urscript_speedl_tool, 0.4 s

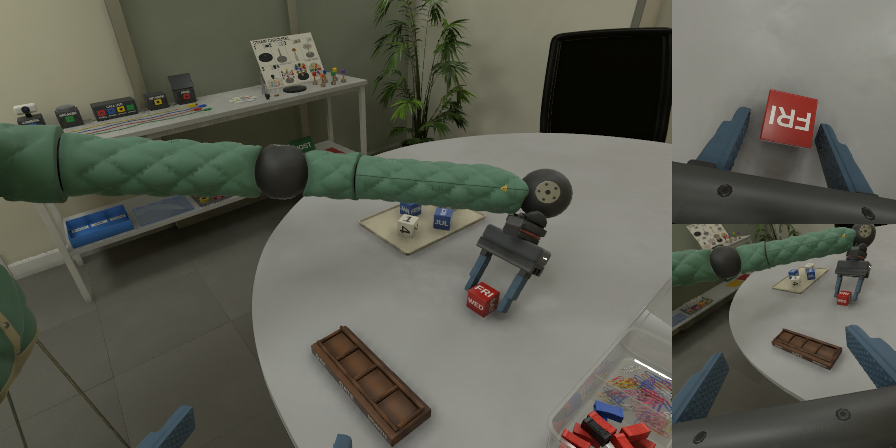R -75 267 159, 22 28 93, 97 -1 -23, 110. L 245 510 565, -48 81 -33, -56 0 83, 62. Base. Camera 535, -4 51 86, 100 7 0

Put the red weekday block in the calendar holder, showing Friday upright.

speedl(in_tool([0.000, 0.000, 0.000, 0.00, 0.00, 0.00]), a=5) # right
rq_move(0) # right
speedl(in_tool([0.000, -0.001, 0.007, 0.00, 0.00, 0.00]), a=5) # left
rq_move(204) # left
set_base([0.000, 0.000, 0.000])
